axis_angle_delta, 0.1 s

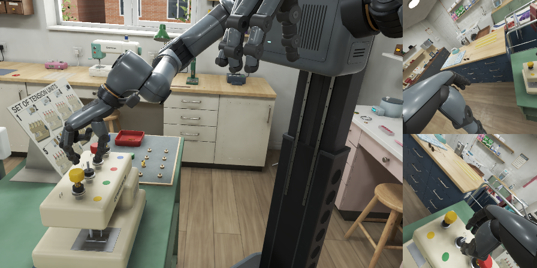R 659 -126 256, 1 0 -100, 93 -37 1, 31, tips 17 23 124, 26 71 125, 6 70 125, -13 40 67. L 549 258 541, 0 0 -100, -100 0 0, 96, tips 17 13 122, 29 -106 123, 6 -107 125, -18 -107 121. Camera 858 515 597, -59 -70 -40, -78 62 6

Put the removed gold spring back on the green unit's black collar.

right position: -1.4 -1.8 2.9; rotation: 0.14 0.97 -0.19 0.1; gripper: 2.5; thumb: 0.1 0.5 0.0; index: 0.0 -0.4 0.0; middle: 0.0 -0.1 0.0; ring: 0.0 0.0 0.0
left position: 0.0 0.0 0.0; rotation: 0.10 -0.16 -0.98 0.1
